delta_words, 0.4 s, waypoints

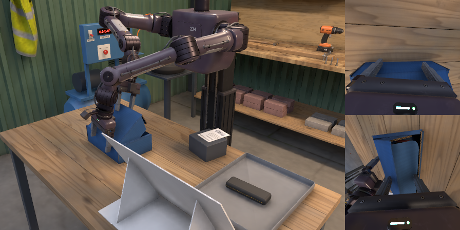R -207 513 1193, -15 91 -39, 69 38 62, 60. L -290 603 1071, -22 97 7, -63 -20 75, 110. Base. Camera 666, 0 41 91, 100 -1 0

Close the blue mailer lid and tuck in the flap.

R left 7 down 6 near 4 tipaway 2 tipright 3 close 1 L right 0 tipaway 0 B500500500
